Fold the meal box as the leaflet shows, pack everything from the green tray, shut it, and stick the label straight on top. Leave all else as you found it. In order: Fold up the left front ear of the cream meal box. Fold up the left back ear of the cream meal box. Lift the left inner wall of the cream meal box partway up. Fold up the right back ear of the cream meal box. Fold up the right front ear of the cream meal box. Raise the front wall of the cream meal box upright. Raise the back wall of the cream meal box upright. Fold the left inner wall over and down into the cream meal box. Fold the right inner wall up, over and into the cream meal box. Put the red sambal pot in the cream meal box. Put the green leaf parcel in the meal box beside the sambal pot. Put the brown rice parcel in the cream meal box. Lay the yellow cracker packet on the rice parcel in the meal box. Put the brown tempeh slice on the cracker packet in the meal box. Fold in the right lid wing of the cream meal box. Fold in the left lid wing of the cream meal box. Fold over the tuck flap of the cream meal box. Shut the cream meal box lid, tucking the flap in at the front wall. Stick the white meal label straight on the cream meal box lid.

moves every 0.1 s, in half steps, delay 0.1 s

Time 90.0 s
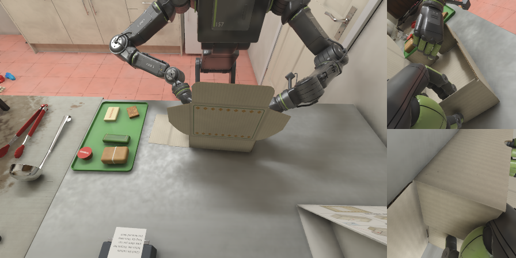C551 R500637362484550415599507485000t517537606i520550608m507546561r490543556l478542551e422601448 L555635370487599501599513491019t515470624i524436626m506436626r490460564l479461559e634596419

Lt500499500i500502499m500501500r499500503
Lr499500503
hold
Lm500502500r500499502
hold
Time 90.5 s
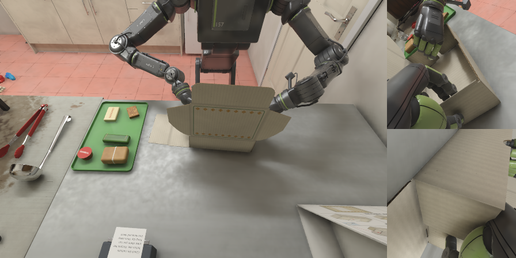C551 R500637362484550415599506485000t517537606i520550608m506546561r490543556l478542551e422601448 L555634370487599501599513491017t515469625i524437625m506437626r490460566l478461559e634596419

R501504504 L504504502i500502500m500502499
R502506506 L506506505502500499500
R502506506
Li499502499
R501506504 Lm500502499
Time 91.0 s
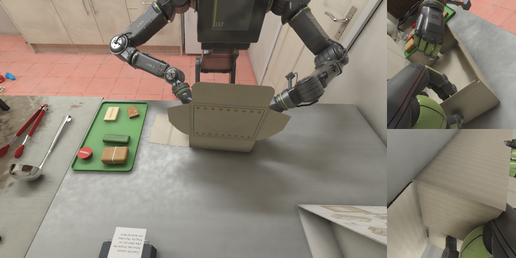C551 R500637362484550415599506485000t517537606i520550608m507546561r490543556l478542551e422602448 L555634370487599501599513491017t515469625i524437626m506437626r490459566l478461559e634596419

hold
Lt500497500
L505506504t500494500i500501500m500501500r500500501
L508506504i501500500r500501500
R501506504 L510506503t500498499
L511506501t501490496i499506498m499507497r500500499l501500499
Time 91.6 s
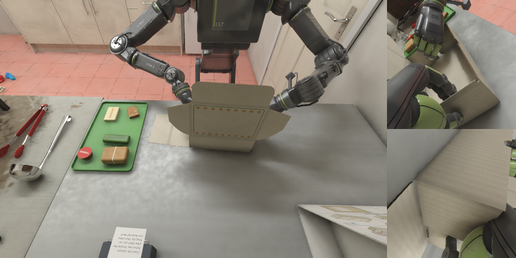C551 R500637362484550415599506485000t517537606i520550608m507546561r490543556l478542551e422602448 L555634370487599501599513491015t515466625i524436626m507436626r490459566l478461559e634596420

L511506501t502481493i498512497m499512495r500500497l501500497
Lt503477490i497514495m499515493
L507506502t503479491r500500497l501500497
Rt503515491 Li498512495r500500497l501500498
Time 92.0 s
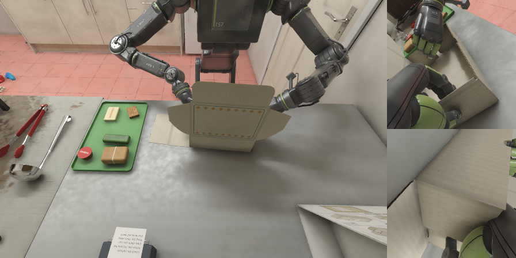C551 R500637362484550415599506485000t517537606i520550608m507546561r490543556l478542551e422602448 L556635370488599501599512491007t515461623i523439625m506439625r490459563l479461557e634596420

Li499511496r500499497l500500498
Lm500511495l500500498
Lr500499497l500500498
hold
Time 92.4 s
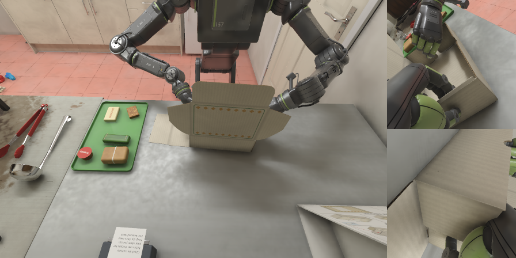C551 R501637362484550415599506485000t517537606i520550608m507546561r490543556l478542551e422602448 L556635370488599501599512491004t515460623i523440624m506440625r490458560l479461554e635596420

L504504502t503482493r500499498l500499498
L502506503
hold
hold
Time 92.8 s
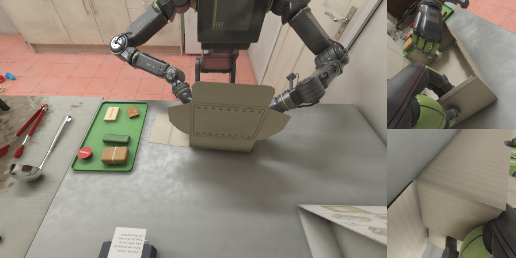C551 R500637362484550415599506485000t517537606i520550608m507546561r490543556l478542551e422602448 L556635370488599501599512491003t515459622i523441624m507441624r490456558l478460552e635596420

L501506502r500501498l500499499
L501510502t502486494i499509497m499509495
L501514502t502488495i499507497m499508496l500499499
L502520503t502490496i499506498m499507497
L504526502t501490497m500506497
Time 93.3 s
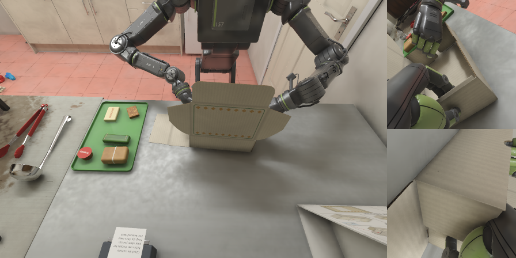C551 R500637362484550415599506485000t517537606i520550608m507546561r490543556l478542551e422602448 L556635370488599500599512491003t515460622i524441624m506441624r490456557l478459551e634596420

L504530502t501489496i499504499m500505498
L504536502m500504498
L504538502t501489496i499503499
L505540504
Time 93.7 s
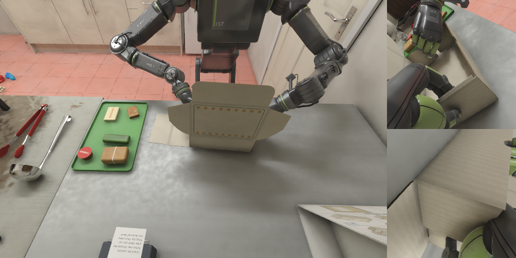C551 R500637362484550415599506485000t517538606i519550609m507545561r490543556l478542551e422602448 L556636370487599499599513490004t516461623i523442624m506442624r490456556l478459551e634597420

hold
L507542502m500502499
hold
hold
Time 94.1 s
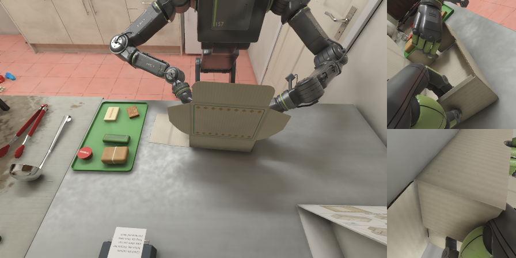C551 R500637362484550415599506485000t517538606i519550609m507545561r490543556l478542551e422602448 L556636370487599498599513490003t516461623i523443624m506443623r490456556l478459550e634597420

L507544502t500489497i500501500
hold
R501506502500500500500
hold
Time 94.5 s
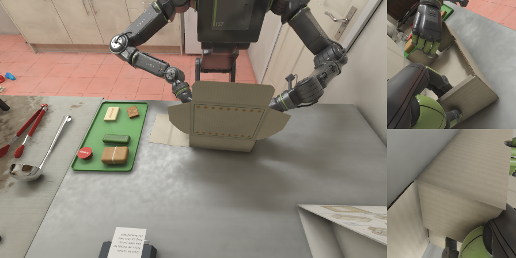C551 R500637362484550415599506485000t518538607i519550609m507545562r490543556l478542551e422601448 L556636370487599497599513490003t516462624i523444624m506444623r490456556l478459551e634597420

Lt501488496
hold
hold
hold
L505538504t502482492i499504498m499504498
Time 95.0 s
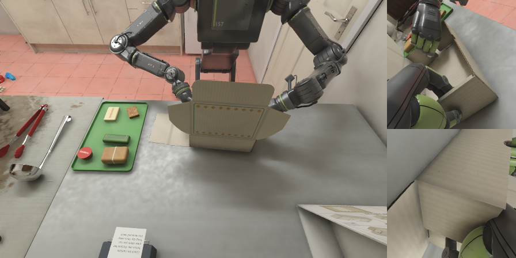C551 R500637363484550415599506485000t518538607i519550609m507546561r490543556l478542551e422601448 L556637370487599497599512490002t516462623i522445623m506445623r490456556l478459551e634597420

L505534504t502478491i499506498m499506498
L502532503
hold
L501530504t502478490m500505497
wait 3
R500500500t501508496i501492495
R501496502t500499500i500499500
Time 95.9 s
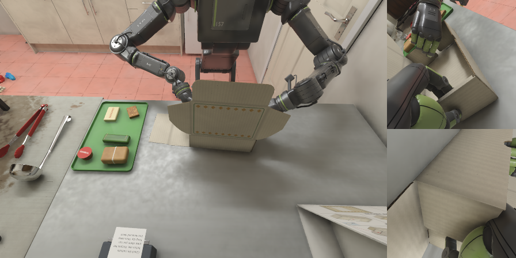C551 R500637363484550415599507485000t518538607i520550609m507546562r490543556l478542551e422602448 L556637370488599498599512490002t515462623i522445623m506445623r490456556l478459551e634597420

Rt500498500i500502501
R501494502500500500500t500495500i499504500
R499474508503500498500t500490499i499514499m500499503r500499502l500499501
R492452516509498496500t498479499i497523498m500498507r500500504l501498505
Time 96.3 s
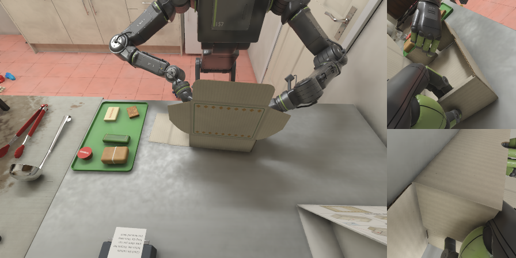C551 R501636364484551415599506485000t518534607i520553609m507545562r490543556l478542551e422601448 L556637370488599498599512490002t515462623i522446623m506446622r490456556l478459550e634597420

R481442525523496490500t497478507i496526503m500498507r500499504l500499504
R470442533536494485500t498487504m500499507l501498504
R465446537543494480500i498508503m500500505r500497504l501499504 L501514504
R466450534543494480500m500501504l501499504 L504494505
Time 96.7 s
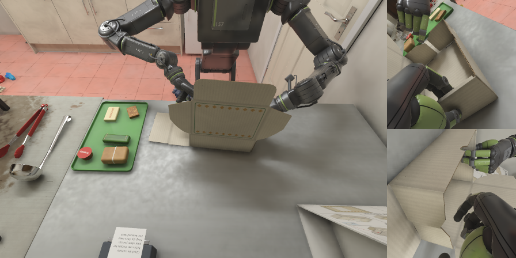C551 R496624371492567426599501489034t515513611i516581612m507543571r490542561l478539556e415588449 L556637370488599498599512490002t515462623i522445623m506445622r490456555l478459550e634597420

R474458525544494482500r500498503l500501503 L509480506507498500500t503478491
R494474509547494486500r500500502l500500501e501470479 L532478506503494500500i499508497m500507497
R514490495550492490500r500500502l500500501 L554486509501490502500t502480492m500508497
R523496487554492491500 L566496510501490502500i499510496m499509496
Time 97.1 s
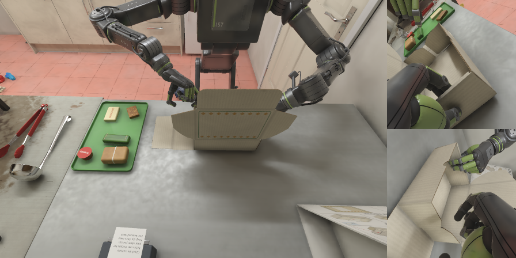C551 R493619375505590457599491494035t515513610i515582612m506544574r490540565l478539559e413576447 L562634371488599501599512495001t516460623i523443624m506444624r490457556l478459551e639596423

R521502484554492491500r500501501 L558496506501492502500t501480492
R508512484552494493500 L532498506500494500500
R487526487546494495500 L510498503
R458542492528496497500
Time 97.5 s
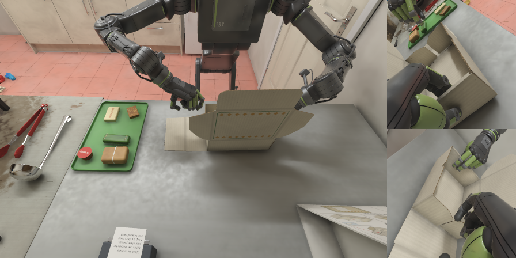C551 R495622373511599495599488495035t515513610i515582612m506544574r490540566l478539560e421579434 L570634372488599500599512499001t516460623i523443624m505444624r490457556l478459551e644595427

R434556495
R422562497
R430554498500500500500
R462530499
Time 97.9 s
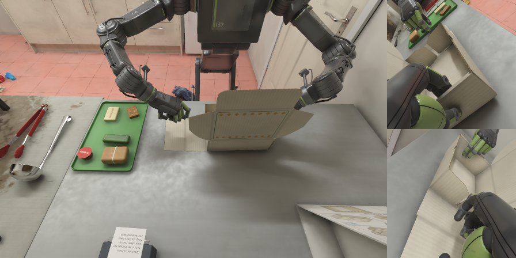C551 R480634372513599499599487495035t515513610i515582612m506544574r490540566l478539560e420583438 L569633372488599500599512499001t516460623i523443624m505444624r490457556l478459551e644595427

hold
L501498502
hold
R501498502
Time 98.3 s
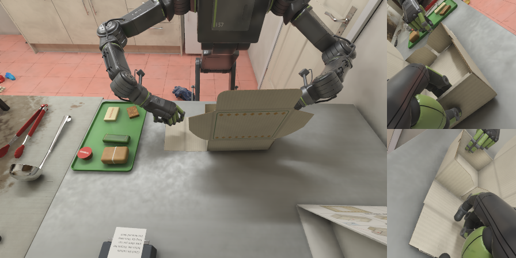C551 R479636371513599499599487495035t515513610i515582612m506544574r490540566l478539560e420584438 L569633372488599500599512499001t516460623i523443624m505444624r490457556l478459551e644595427

hold
Li498510496m500510495
hold
L500500503
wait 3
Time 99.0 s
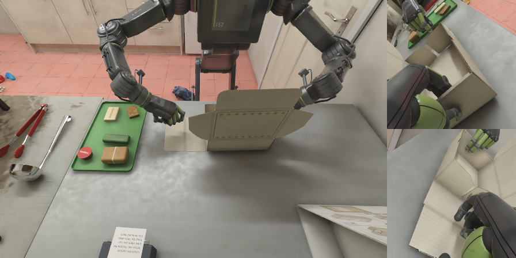C551 R479636371513599499599487495035t515513610i515582612m506544574r490540566l478539560e420584438 L569634372488599500599512499001t516460623i523443624m506444624r490457556l478459551e644595427

L501502502
L501508502
L501512502
L501512502
L501512502
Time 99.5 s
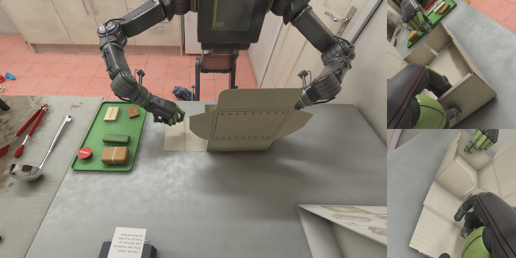C551 R479636371513599499599487495035t515513610i515582612m506544574r490540566l478539560e420584438 L569635372488599500599512499001t516460623i523443624m506444624r490457556l478459551e644596427

L501514502
L501516502
L503520500
hold
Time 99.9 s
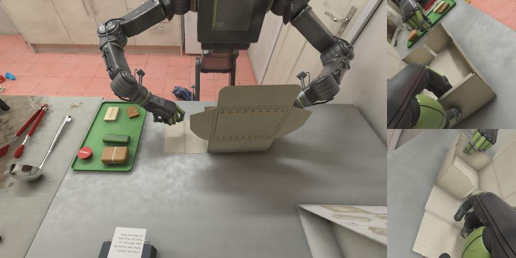C551 R479636372513599499599487495035t515513610i515582612m506544574r490540566l478539560e420584438 L569636372488599498599512499001t516460624i523444624m506445623r490456555l478459550e644597428

L504520502t502477490i499508497m500507497
hold
hold
R495514474501492502500e519500473 L502522503
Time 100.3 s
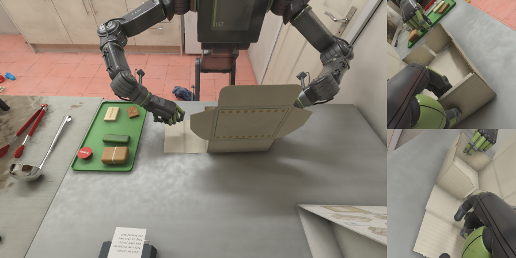C551 R479636372513599499599487495035t515513610i515582612m506544574r490540566l478539560e420584438 L569636372488599498599512498001t516460624i523443624m506444624r490456555l478458550e644597428

R492528453501486502500 L502524503
R496536462500488500500 L503526500
R502538486 L504528502
R502524496
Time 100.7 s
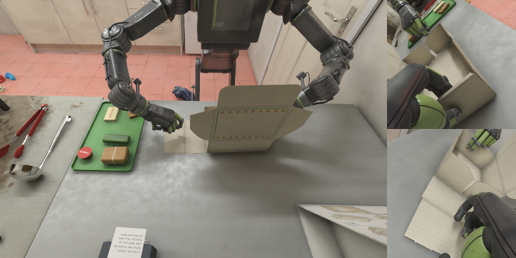C551 R478642365513599501599487503035t515513610i515582612m506544574r490540566l478539560e426587430 L569637372487599497599512498001t516460624i523443624m506444624r490456555l478458550e644597428

L502526503
hold
hold
R500502500
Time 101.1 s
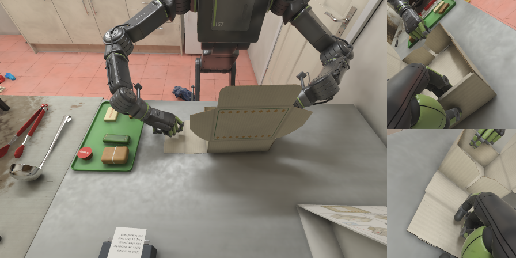C551 R478644365512599500599488503035t515513610i515582612m506544574r490540566l478539560e427587430 L569637372488599497599512498001t516460624i523443624m506444624r490456555l478458550e644597428

R500506500
R502508499
R502508499
R502508499
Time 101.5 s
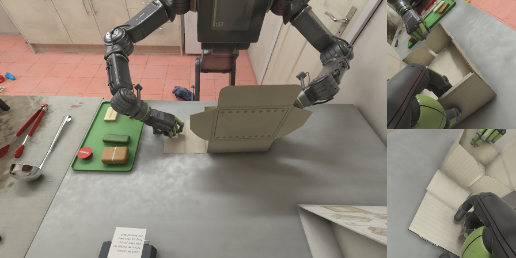C551 R478645365512599500599488503035t515513610i515582612m506544574r490540566l478539560e427588430 L569637372488599497599512498001t516460624i523443624m506444624r490456555l478458550e644597428

R502508499
R502498499t499499501
hold
hold
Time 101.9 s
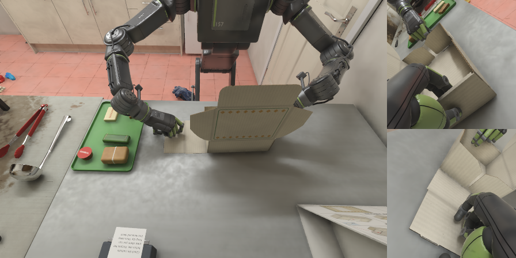C551 R478646365512599500599488503036t515512611i515582612m506544574r490540566l478539560e427588430 L569637372488599497599512498001t516460624i523443624m506444624r490456555l478458550e644597428

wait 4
R504502499
R509502498t500500501
R510502500
R510502500
